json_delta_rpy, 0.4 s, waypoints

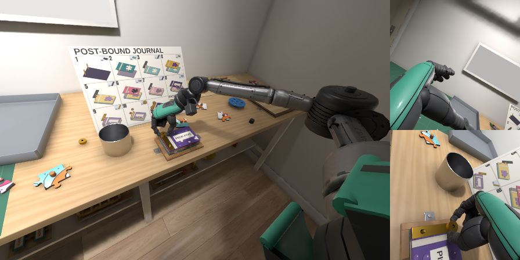R 553 -249 53, -2 0 -100, 61 79 -1, 7, tips 12 31 124, 18 62 125, 7 45 69, -10 42 62, -21 40 56. L 364 393 286, 69 -71 -14, -69 -60 -41, 96, tips 15 12 123, 21 -106 124, 4 -106 125, -13 -107 122, -28 -104 102. Base. Head -37 29. Camera 181 -54 439, 56 -52 -64, -58 -80 15

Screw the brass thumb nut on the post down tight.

{"right": {"position": {"x": -0.1, "y": -0.2, "z": 0.1}, "grip": 0.14, "thumb": {"thumb_x": 5.4, "thumb_y": -4.4, "thumb_z": -0.1}, "index": {"index_x": -2.6, "index_y": 5.1, "index_z": 0.4}, "middle": {"middle_x": 0.0, "middle_y": -0.1, "middle_z": -0.9}, "ring": {"ring_x": -0.1, "ring_y": 0.0, "ring_z": -0.3}, "little": {"little_x": 0.0, "little_y": 0.0, "little_z": -0.4}}, "left": {"position": {"x": -0.1, "y": 0.0, "z": 0.0}}}
